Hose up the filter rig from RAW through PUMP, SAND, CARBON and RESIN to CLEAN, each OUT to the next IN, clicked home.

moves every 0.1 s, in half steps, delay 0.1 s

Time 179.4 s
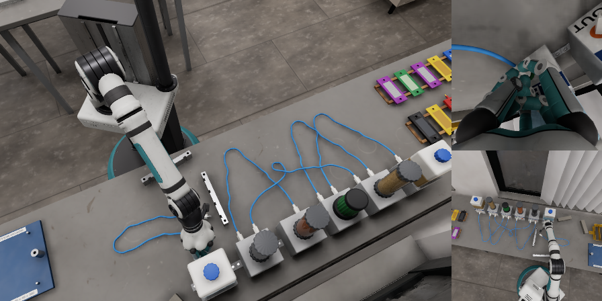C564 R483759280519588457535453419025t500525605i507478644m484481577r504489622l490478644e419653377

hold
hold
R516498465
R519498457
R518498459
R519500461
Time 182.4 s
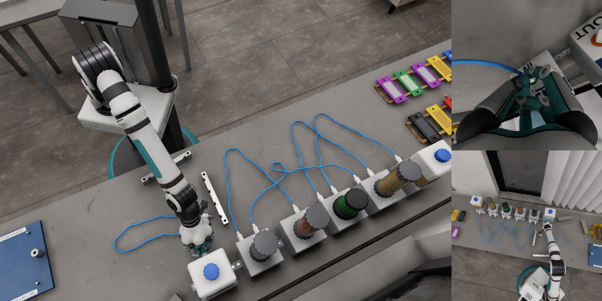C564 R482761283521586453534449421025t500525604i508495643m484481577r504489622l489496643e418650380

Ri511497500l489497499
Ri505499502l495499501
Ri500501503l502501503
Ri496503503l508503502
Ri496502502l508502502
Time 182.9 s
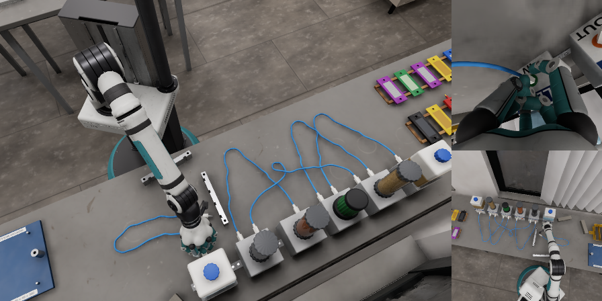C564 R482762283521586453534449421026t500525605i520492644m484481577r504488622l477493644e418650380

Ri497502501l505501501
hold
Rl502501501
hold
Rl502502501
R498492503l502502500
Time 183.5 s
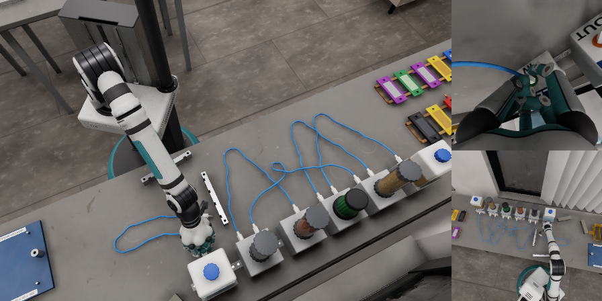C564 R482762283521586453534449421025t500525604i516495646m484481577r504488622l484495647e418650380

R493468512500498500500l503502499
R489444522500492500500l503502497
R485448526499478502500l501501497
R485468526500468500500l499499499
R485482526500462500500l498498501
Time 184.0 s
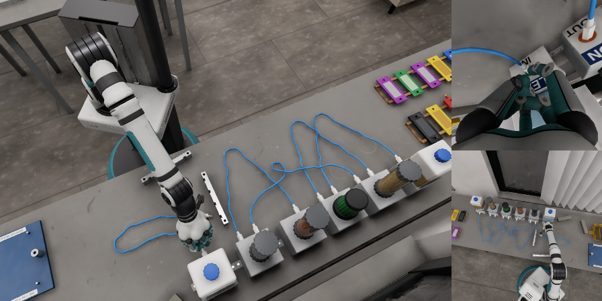C564 R480753287526586455543448426025t500525605i515495646m484481577r504488622l487497645e412645386

R484486528500460500500
R483490530500460500500l499499501
R485492531500462500500
R486496532502462501500
R488498533500460503500
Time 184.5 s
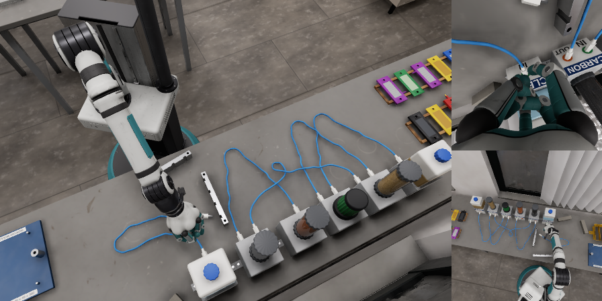C564 R477750294539586466564449443026t500525605i515495646m484481577r504488622l485495646e407642389

R488502533499460502500
R491506533500460500500
R493510532500460500500
R496512532500460500500
R499514532500462500500
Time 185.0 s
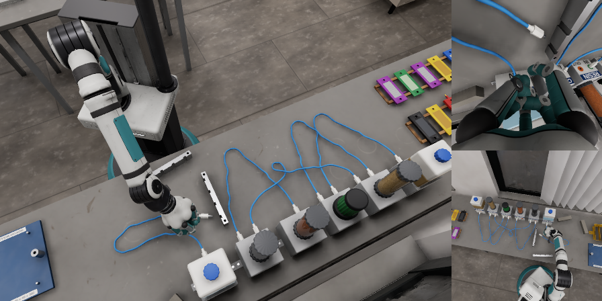C564 R474752304548586484582449473026t500525605i515495646m484481577r504488622l485495646e404641389

R500514530500462500500
R501516528500462503500
R501516528499464502500
R501516528500474500500
R500514527500488500500
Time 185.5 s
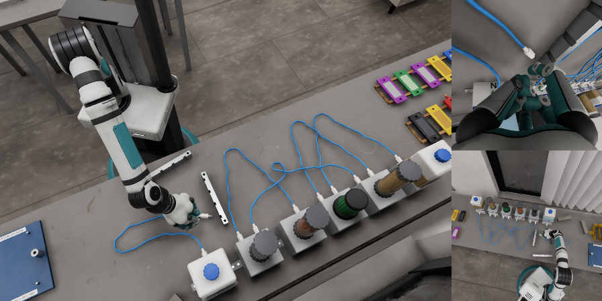C564 R475757312550587500587450502025t500525604i515495646m484481577r504488622l485495646e405643385

R499506519
R498500509
hold
hold
hold
hold
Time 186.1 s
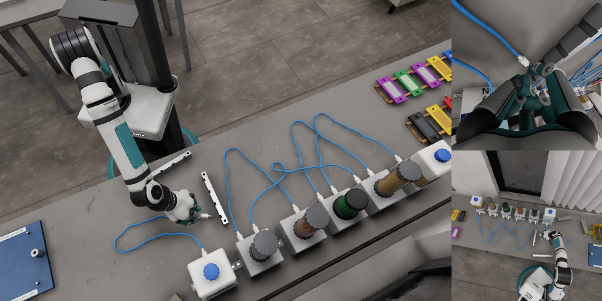C564 R475758315550587502587450505026t500525605i515495646m484481577r504488622l485495646e406643386

hold
R497520500501506498500
R497542500501510498500
R498548503500508500500
R499542504500504500500
R499530502
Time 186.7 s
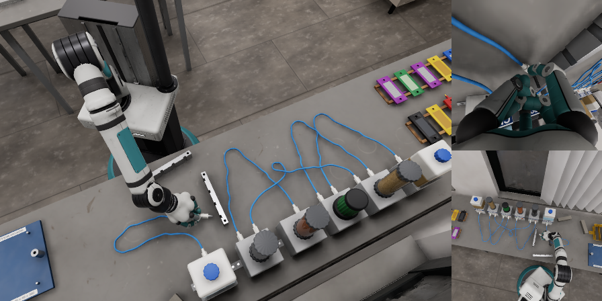C564 R475766315550587500587450500026t500525605i515495646m484481577r504488622l485495646e407645383

R499518502500502500500
R499508502
Ri500497501l497498502
Ri500495502l496496503
R500504503i501492503l494494504
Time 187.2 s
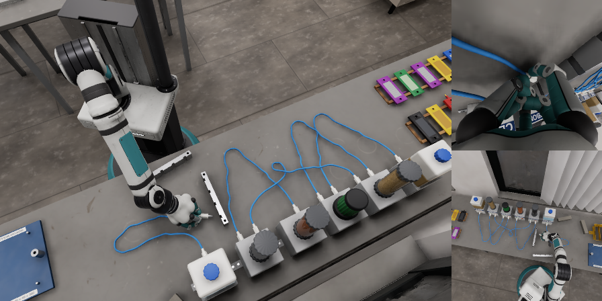C564 R475770315550586499586450499026t500525605i515497646m484481577r504488622l486497646e408646381

Ri489498499l509500499
Ri478504486l522505486
Ri480505486l521505485
Ri487502490l515502489
Ri487499492l514499491
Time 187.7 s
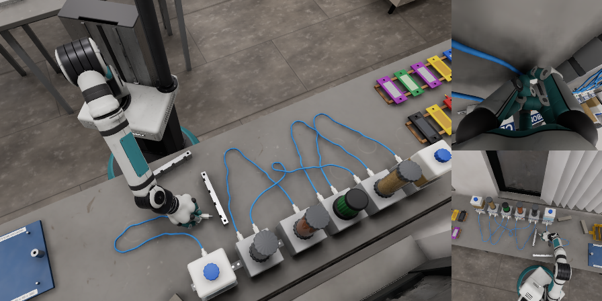C564 R475771315550587499587450499026t500525605i509499644m484481577r504488622l491499644e409647381

hold
Ri487499492
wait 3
R501470508500504500500
R502440517500508500500
R507428528500520500500
R511438536500532500500
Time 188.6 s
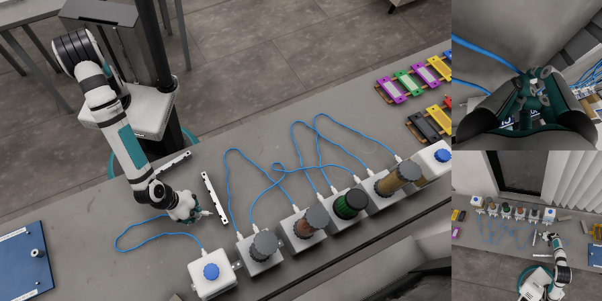C564 R476763317550587497586450495026t500525605i509498644m484481577r504488622l491498644e407644385

R515450541500536500500
R517462545500536500500
R520472550500538500500
R524478552500538500500
R525486546500532500500
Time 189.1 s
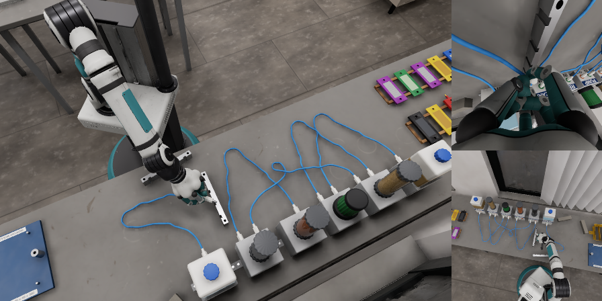C564 R481752328546587480580450466026t500526604i509498644m484481577r503488622l491498644e401637402

R529490539500528500500
R533494532503528500500
R543494529501526498500
R551498525500522500500
R557498524500522500500
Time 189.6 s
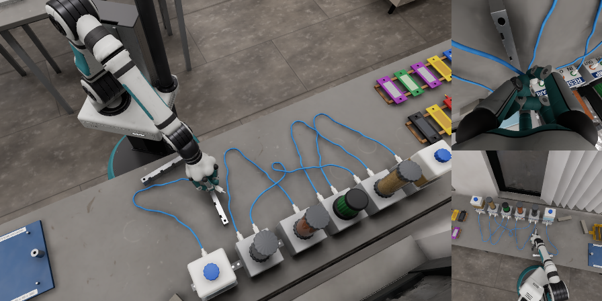C564 R491750337539587469568450447026t500525605i509498644m484481577r503488622l491498644e402635409

R572504524501524498500
R589506521501524498500
R601510515500524500500
R607512507498524499500
R606514494500524497500
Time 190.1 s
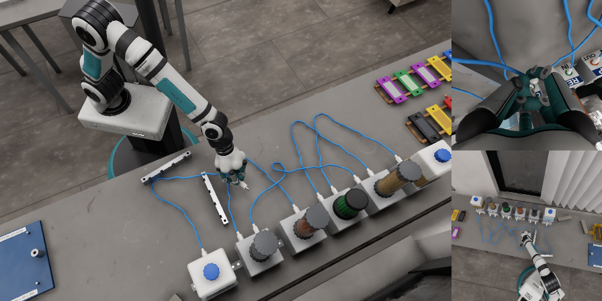C564 R517753342531587461554450432026t500525605i509498644m484481577r504488621l491498644e421642405

R603514482501524498500
R588516458500524500500
R571518438498522499500
R550518433500516497500
R532518439500508497500
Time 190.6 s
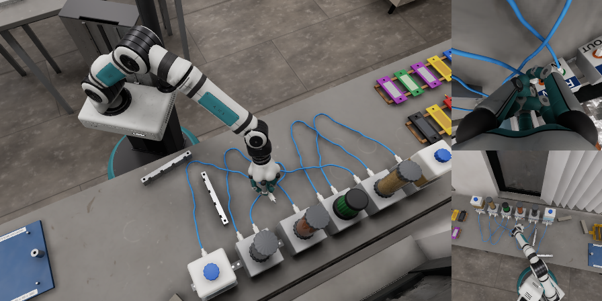C564 R539758330522587456539450423026t500526605i509498644m484481577r503488622l491498644e442658396

R520516453
R513514470
R506508485
hold
R498498499500502500500
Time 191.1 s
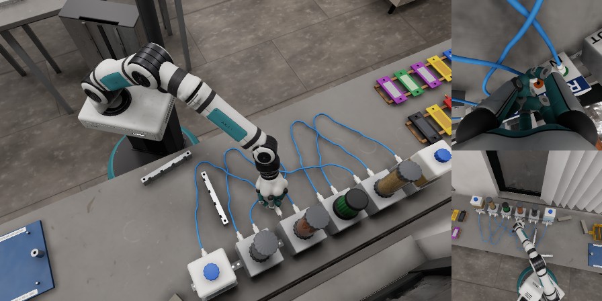C564 R543762322523587455538450422026t500525604i509498644m484481577r503488622l491498644e446663392

hold
R499498502
hold
hold
R500494497498502499500
R501492496498504499500
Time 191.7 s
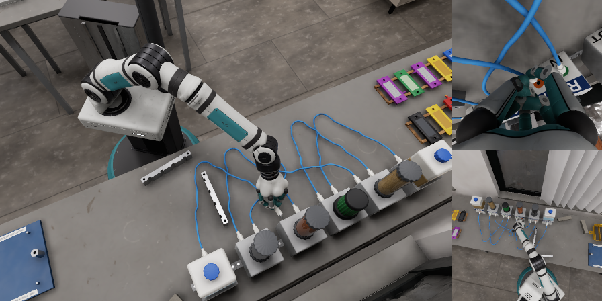C564 R543761322522587455538450422026t500525605i509498644m484481577r503488621l491498644e446664392

R502494494498504499500
R502496494
R502498491
R502498491
R506498489
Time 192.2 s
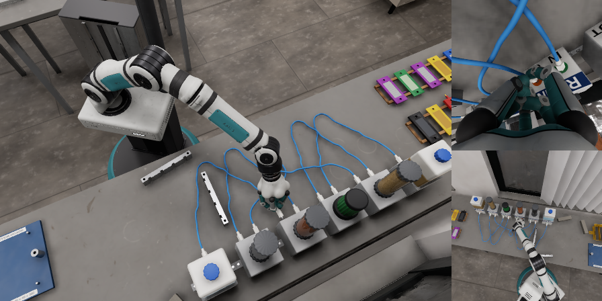C564 R544761319522586454536449422026t500525605i509498644m484481577r503488621l491498644e447665391

R509496484502502501500
R511494476
R513490470
R512490467
R513490462
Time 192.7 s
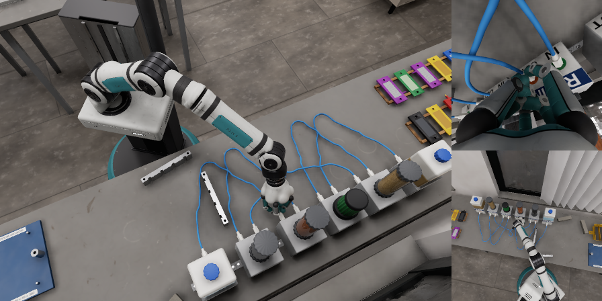C564 R547760315520587455535451421026t500526605i509492644m484481577r503488621l491491644e449669389

R511494458
R512494457
R511496466
hold
R507500473
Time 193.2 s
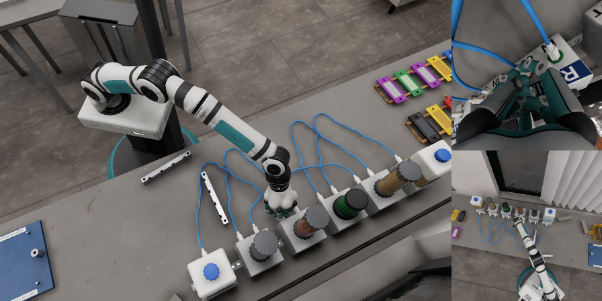C564 R548758311519588456536452420026t500526604i508480644m484481577r503488621l490480644e451673386

hold
hold
hold
R499506492
R493510510
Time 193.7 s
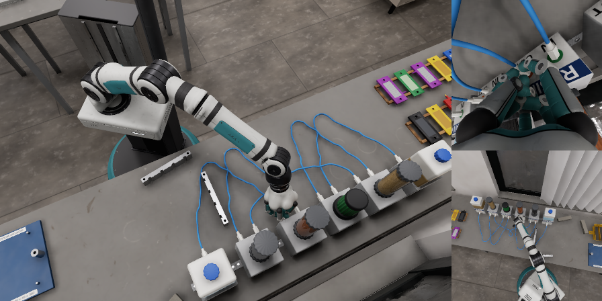C564 R548758311519588456536452420026t500525606i508479644m484481577r503488621l491479644e451674386

R488512523
R487512528
R490508520i487505492l514504491
Ri487499493l514498492
hold
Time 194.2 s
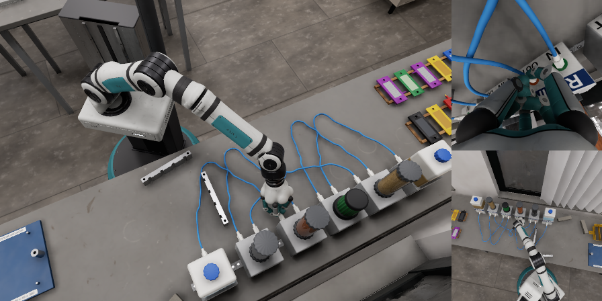C564 R546761316521587454535450421026t500525605i509498643m484481577r503488621l491498643e449668389

hold
Ri511497500l489497500
hold
Rl489497500
Ri507498501l493498501
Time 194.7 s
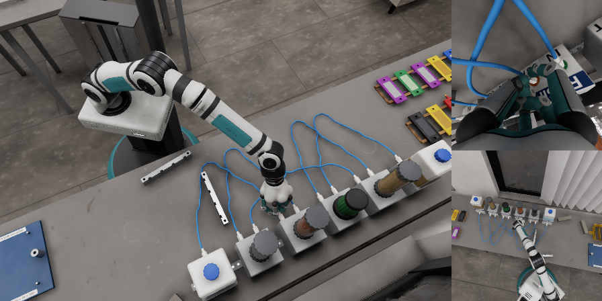C564 R546761317521587454535450421026t500526604i516496643m484481577r503488621l483496643e449668389

Ri500499502l500499502
Ri497500502l504500503
Ri496500502
hold
hold
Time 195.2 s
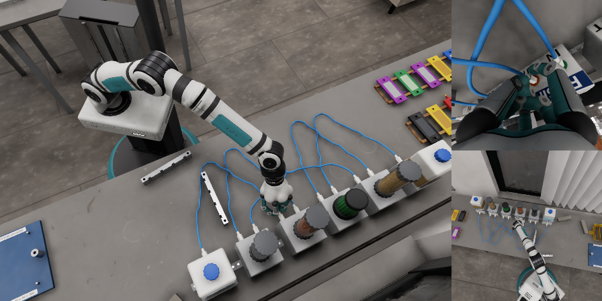C564 R546761317521587454535450421026t500525606i517495646m484481577r503487621l483495646e449668389

hold
hold
R492464514
R484430528
R475414547
R469420562
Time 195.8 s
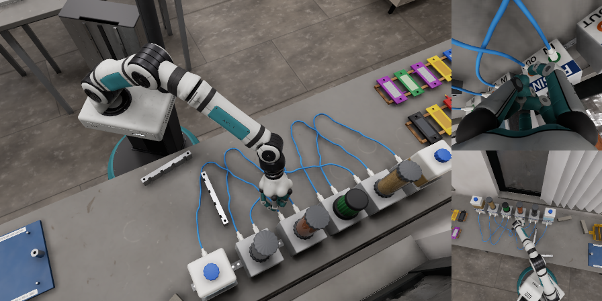C564 R543749322521586454535450421026t500525605i516495646m484481577r503487621l484495646e444660394

R467424568
R468428566
R472438559
R475452547
R485474526
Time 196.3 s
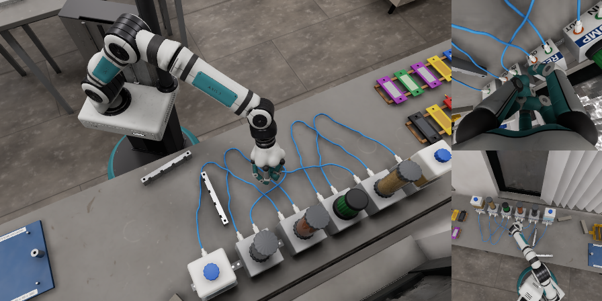C564 R535732338521586454535450421026t500526604i516495646m484481577r503488621l484495646e432648404

R493490510
R499498502
hold
hold
hold
R496498499
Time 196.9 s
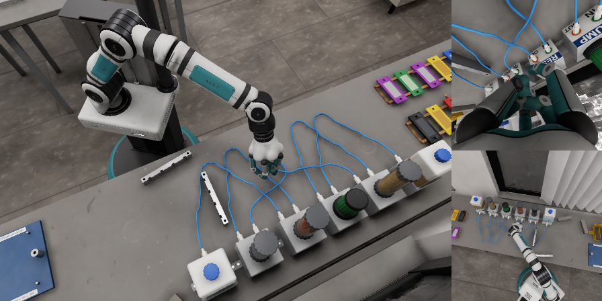C564 R535731340521587454535450421026t500526604i516495646m484481577r503488621l484495646e431647404

hold
hold
hold
Rt500473533m519527564r486523524
Rt500460539i503499501m523533568r483526525l497499501
Rt500455535i507498500m528540562r485526519l493498500
